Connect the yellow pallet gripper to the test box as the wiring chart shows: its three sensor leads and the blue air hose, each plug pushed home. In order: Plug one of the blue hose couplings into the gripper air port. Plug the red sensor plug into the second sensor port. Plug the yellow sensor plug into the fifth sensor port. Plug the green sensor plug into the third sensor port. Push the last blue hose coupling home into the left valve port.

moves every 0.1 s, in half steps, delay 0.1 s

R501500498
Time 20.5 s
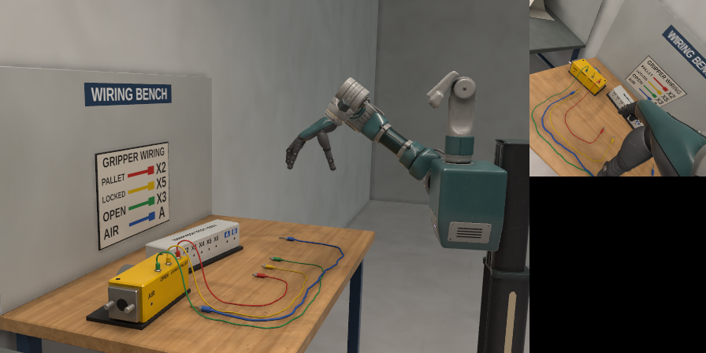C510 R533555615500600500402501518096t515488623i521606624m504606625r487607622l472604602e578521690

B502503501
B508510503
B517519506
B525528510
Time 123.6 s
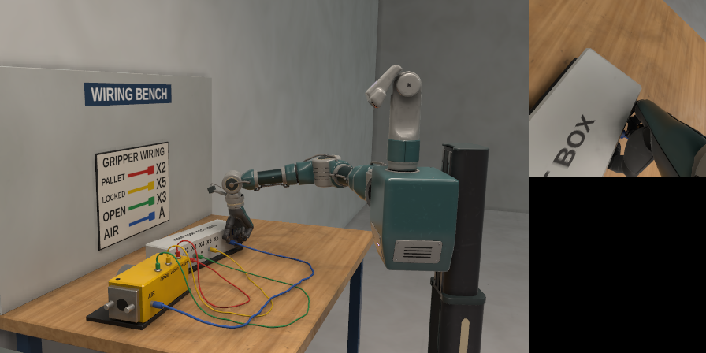C510 R474636692476587457555549568016t516525606i517570608m507543571r490540563l478540555e554568684

R510486503r500500502l501500502
R517472506
R523462507l500500502
R527458504t500497500i500503500r500500501l500500502
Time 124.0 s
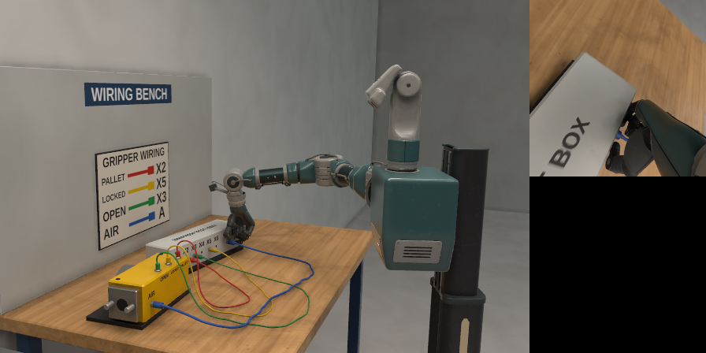C510 R477632693475587457555549568017t517525606i517569608m507544574r490540565l479539557e557566685

R531456494t499492501i499508500
R536452479t498487507i498513507
R544448464t498485514i498516516
R548446453t499484516i499515516
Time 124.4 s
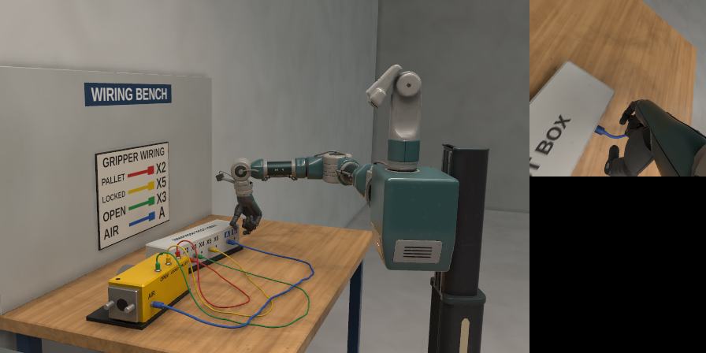C510 R483623691475587457555549568032t516515610i515580612m507544574r490540566l479539559e566565687

R544452454t502482511i500517509
R537460461t503483504i501516501
R529470472t501488500i501512499
R519478479t498492499
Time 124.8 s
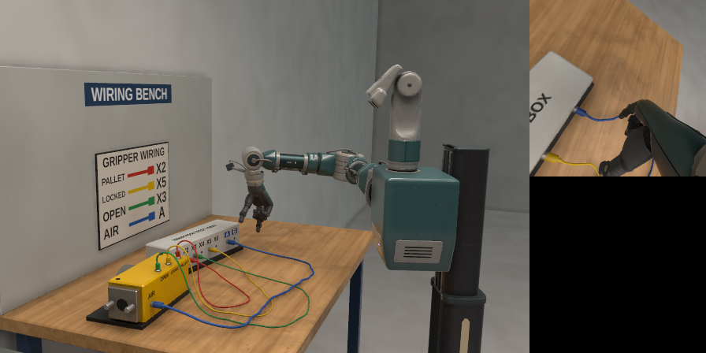C510 R492613682475587457555549568064t517493624i515602624m507544574r490540566l479539559e573565688

R511488488i500502500
hold
hold
hold
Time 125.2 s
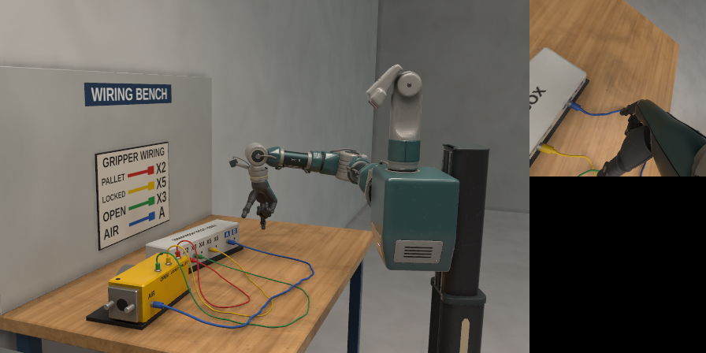C510 R494611680475587457555549567071t515488623i515605624m507544574r490540566l479539559e573564689

hold
hold
hold
hold
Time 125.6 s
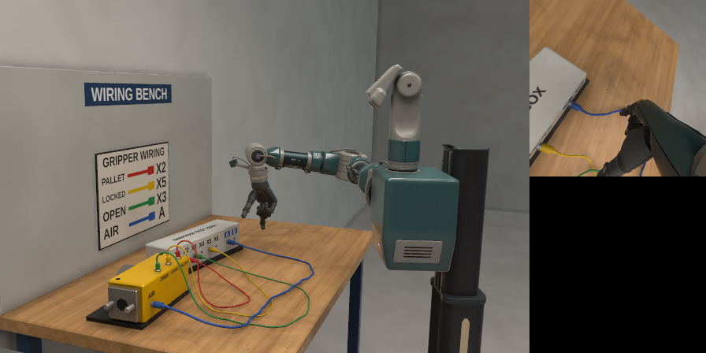C510 R494611680475587457555549567071t515488623i515604624m507544574r490540566l479539559e573564689

hold
hold
hold
hold
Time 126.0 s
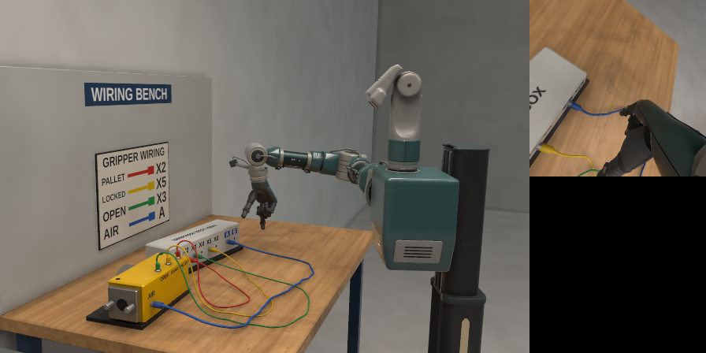C510 R494611680475587457555549567071t515488623i515604624m507544574r490540566l479539559e573564689

done
